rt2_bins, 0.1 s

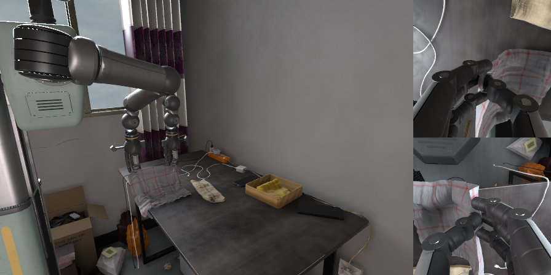R 287 197 873, -2 13 -99, -12 98 13, 0, tips 0 -9 145, 23 -4 145, 0 6 149, -23 -2 145. L 481 208 859, -1 12 -99, 11 -99 -12, 0, tips 0 6 145, 23 3 145, 0 -10 150, -23 4 145. Base. Camera 151 -872 1255, 43 87 -23, 89 -45 -4

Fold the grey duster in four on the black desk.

0 128 127 125 130 129 126 255 128 128 128 128 128 128 128 128 128 128 128 128 128 128 125 129 128 128 254 128 128 128 128 128 128 128 128 128 128 128 128 128 128 128
